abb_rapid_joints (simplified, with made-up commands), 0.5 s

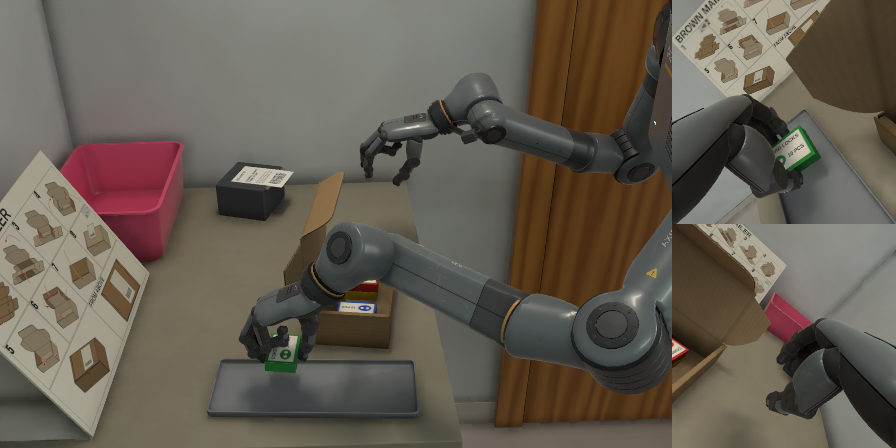R joints 2 22 -20 123 0 -63 26, 569 -178 944, 35 4 -94, 93 12 35, 39, tips 16 19 124, 26 75 125, 6 74 125, -13 40 66. L joints 29 46 -41 93 23 -59 52, 661 251 855, 5 0 -100, -99 -10 -5, 41, tips 17 -17 123, 26 -74 124, 6 -74 125, -13 -42 57. Torso joints 673. Base. Camera 393 1103 1577, 18 -85 -50, -98 -19 -3
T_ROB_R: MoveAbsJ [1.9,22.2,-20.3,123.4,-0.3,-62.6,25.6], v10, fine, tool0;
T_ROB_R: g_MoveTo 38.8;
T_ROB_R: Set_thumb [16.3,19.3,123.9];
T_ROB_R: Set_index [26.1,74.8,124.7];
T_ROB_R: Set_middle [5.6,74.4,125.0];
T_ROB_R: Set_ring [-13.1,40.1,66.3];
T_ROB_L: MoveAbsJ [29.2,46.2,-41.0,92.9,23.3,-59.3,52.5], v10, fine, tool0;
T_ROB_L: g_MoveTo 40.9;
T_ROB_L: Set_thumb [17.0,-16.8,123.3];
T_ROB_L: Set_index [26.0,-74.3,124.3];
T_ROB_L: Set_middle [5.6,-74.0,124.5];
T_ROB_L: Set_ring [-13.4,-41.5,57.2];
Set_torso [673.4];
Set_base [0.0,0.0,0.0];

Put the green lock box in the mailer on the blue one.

T_ROB_R: MoveAbsJ [2.0,22.2,-20.3,123.3,-0.3,-62.6,25.6], v10, fine, tool0;
T_ROB_R: g_MoveTo 39.0;
T_ROB_R: Set_thumb [16.4,19.6,123.9];
T_ROB_R: Set_index [25.7,74.4,124.7];
T_ROB_R: Set_middle [5.6,74.1,125.0];
T_ROB_R: Set_ring [-13.3,39.9,65.8];
T_ROB_L: MoveAbsJ [15.1,51.0,-40.4,117.2,9.5,-66.4,62.8], v300, fine, tool0;
T_ROB_L: g_MoveTo 26.4;
T_ROB_L: Set_thumb [18.0,-28.6,121.4];
T_ROB_L: Set_index [25.1,-67.9,123.3];
T_ROB_L: Set_middle [5.6,-67.6,122.4];
T_ROB_L: Set_ring [-13.3,-42.0,56.7];
